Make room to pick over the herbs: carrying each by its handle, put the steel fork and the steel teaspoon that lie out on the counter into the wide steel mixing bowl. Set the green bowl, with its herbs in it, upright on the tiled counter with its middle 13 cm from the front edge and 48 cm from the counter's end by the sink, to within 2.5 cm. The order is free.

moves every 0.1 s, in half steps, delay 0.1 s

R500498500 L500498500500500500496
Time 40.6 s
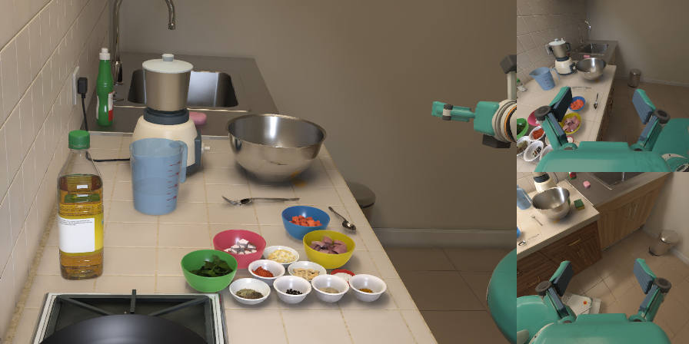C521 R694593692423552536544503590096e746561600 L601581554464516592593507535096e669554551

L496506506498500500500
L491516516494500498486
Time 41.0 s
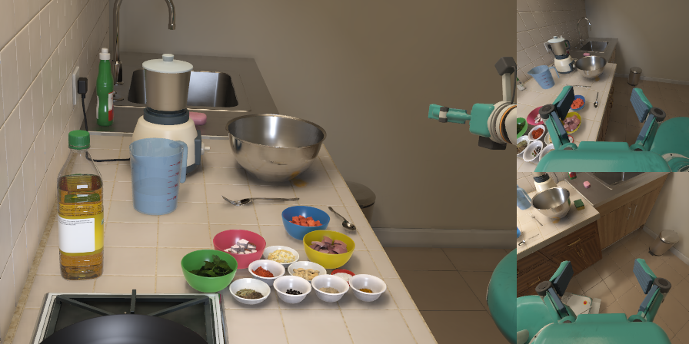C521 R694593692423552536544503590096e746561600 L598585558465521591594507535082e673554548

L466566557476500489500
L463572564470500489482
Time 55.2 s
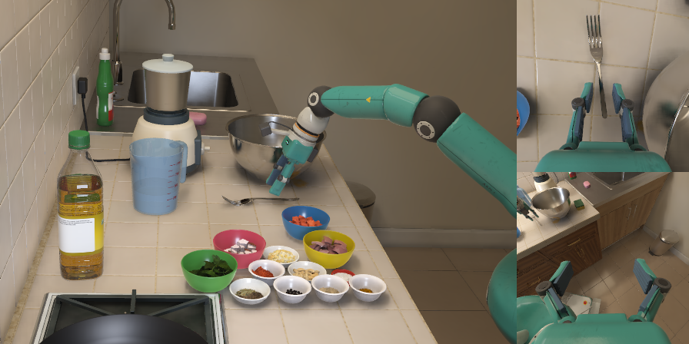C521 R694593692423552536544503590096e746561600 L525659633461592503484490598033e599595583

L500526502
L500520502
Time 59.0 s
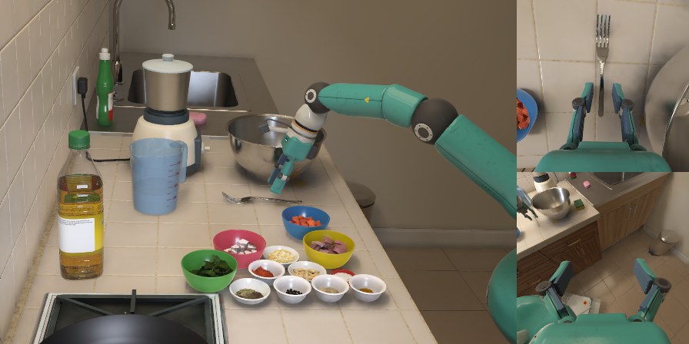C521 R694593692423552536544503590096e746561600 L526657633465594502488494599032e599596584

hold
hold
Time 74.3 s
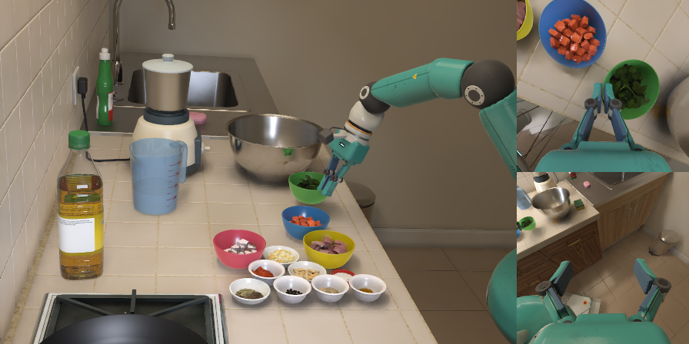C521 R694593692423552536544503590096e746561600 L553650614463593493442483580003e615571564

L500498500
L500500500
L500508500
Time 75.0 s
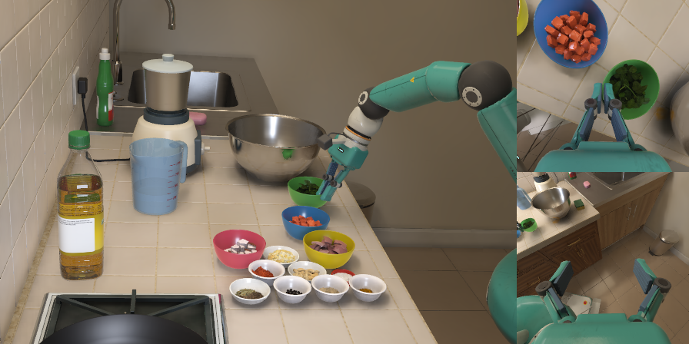C521 R694593692423552536544503590096e746561600 L553655615463593493442483580003e613572565

L500514498500498500517
hold
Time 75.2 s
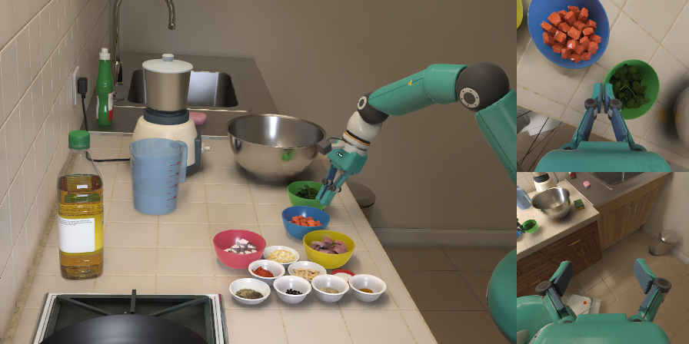C521 R694593692423552536544503590096e746561600 L553657615463593493442483580003e612573566

L500500500500500500500
hold
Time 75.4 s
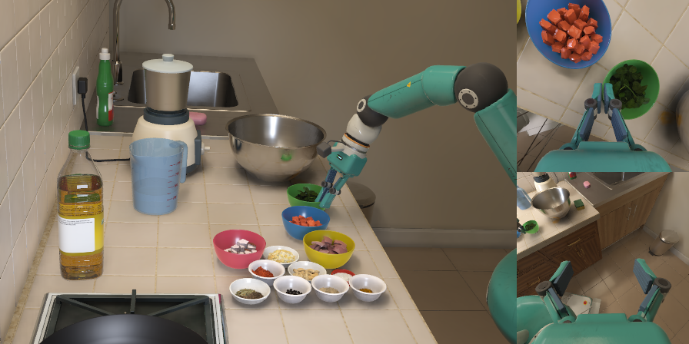C521 R694593692423552536544503590096e746561600 L553657614463593493442483579011e612573566

hold
hold
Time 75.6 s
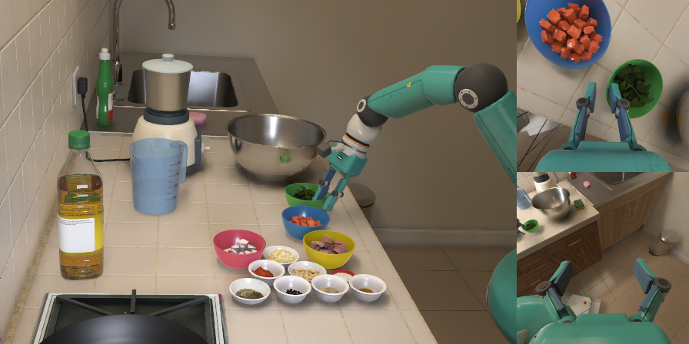C521 R694593692423552536544503590096e746561600 L553658615463593493442483580023e612573566

hold
hold
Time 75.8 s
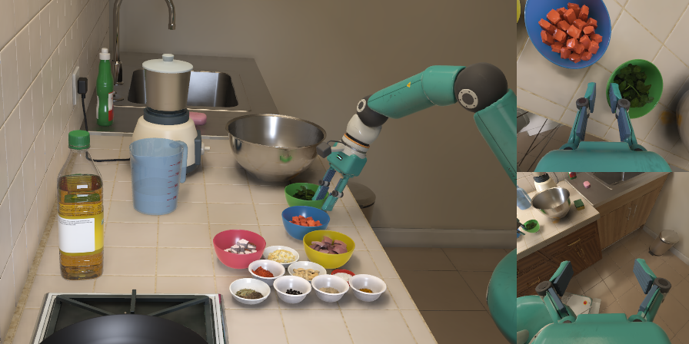C521 R694593692423552536544503590096e746561600 L553658615463593493442483580023e612573566

L504484500
L508468500500500500518
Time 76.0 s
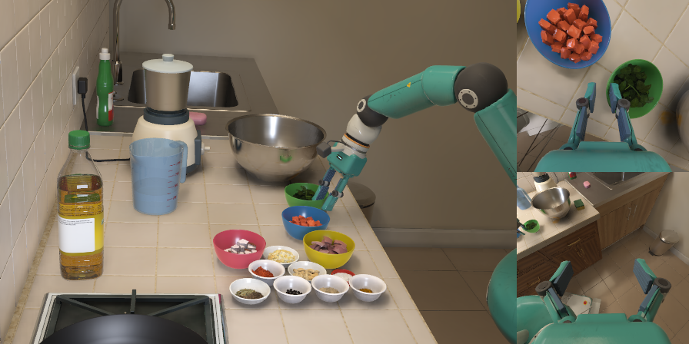C521 R694593692423552536544503590096e746561600 L553657614463593493442483580023e613573565

L516446497
L526428493500500500540
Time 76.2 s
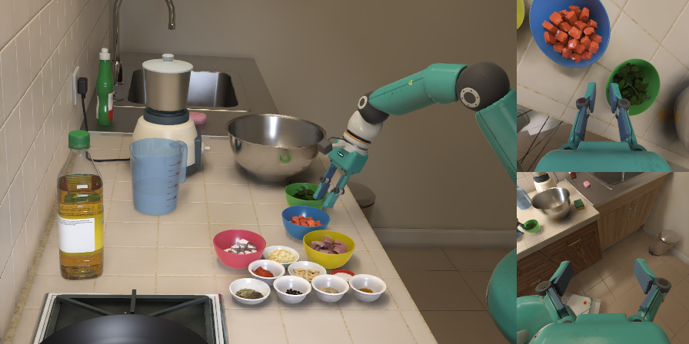C521 R694593692423552536544503590096e746561600 L554655615463593493442483580023e614572565

L536416488500500500540
L543416486500500498540
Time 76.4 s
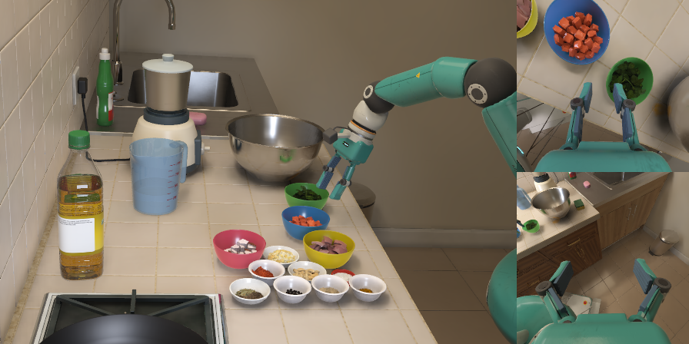C521 R694593692423552536544503590096e746561600 L557645614463593493442483580049e619567561

L543426484500500498540
L537440484
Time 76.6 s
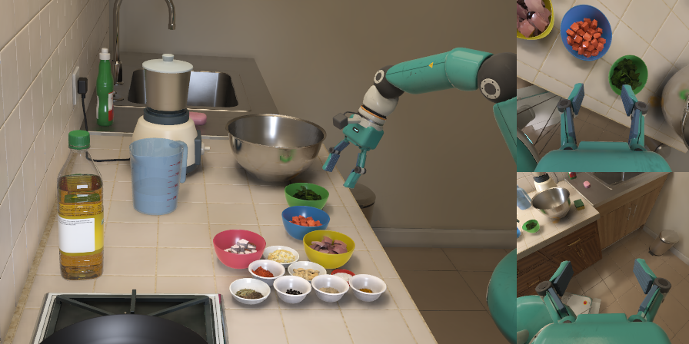C521 R694593692423552536544503590096e746561600 L562636612464593494442483580076e623564557

L525458487
L516474491
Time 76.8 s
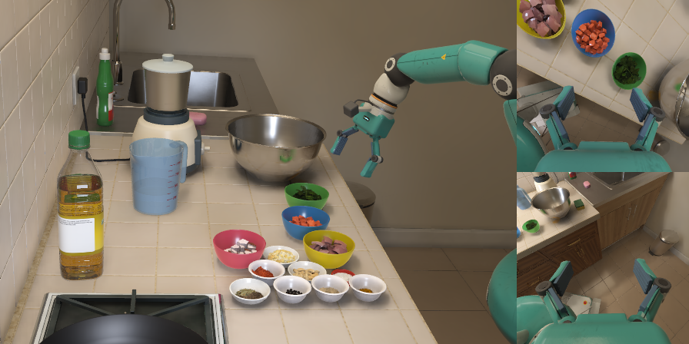C521 R694593692423552536544503590096e746561600 L566630610464593494442483580096e626563554

L508488496
hold
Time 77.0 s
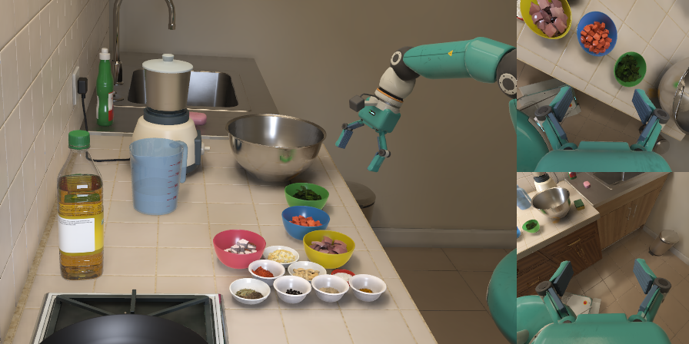C521 R694593692423552536544503590096e746561600 L567628609464593494442483580095e627562554

hold
hold
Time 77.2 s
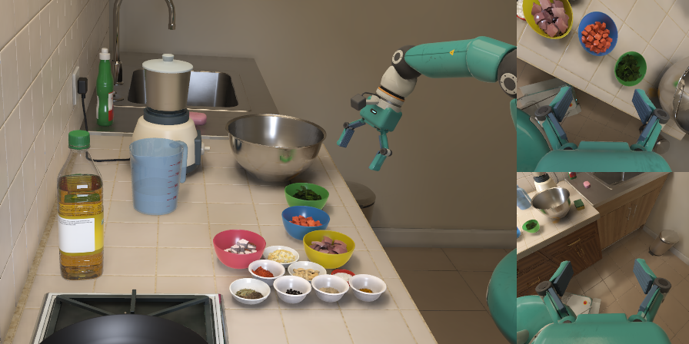C521 R694593692423552536544503590096e746561600 L567628609464593493442483580095e627562554

L500498500
hold
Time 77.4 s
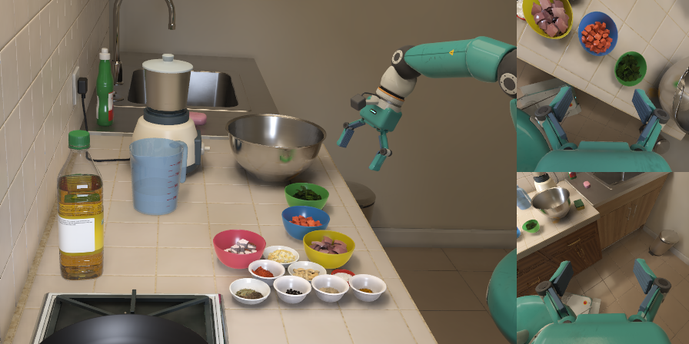C521 R694593692423552536544503590096e746561600 L567628609464593493442483580095e627562554

hold
hold
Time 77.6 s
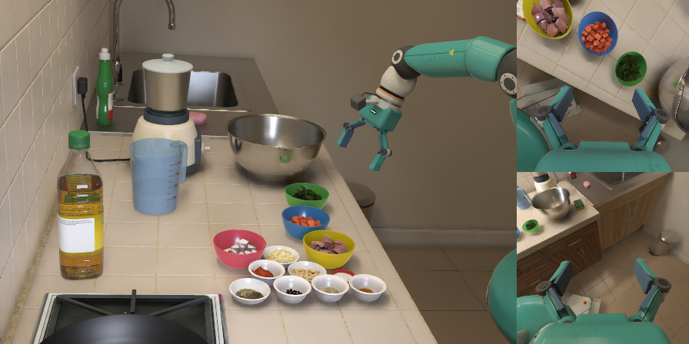C521 R694593692423552536544503590096e746561600 L567628609464593493442483580095e627562554

hold
hold
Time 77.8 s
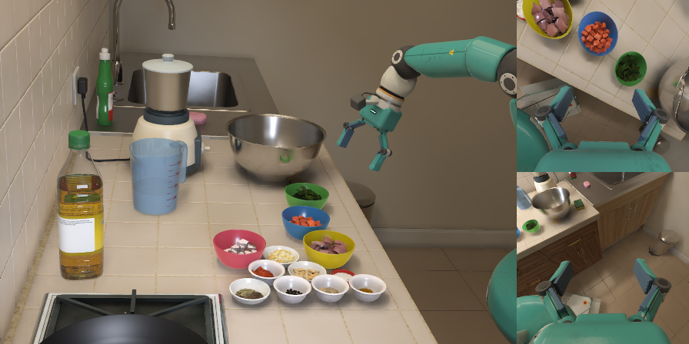C521 R694593692423552536544503590096e746561600 L567628609464593493442483580095e627562554

done
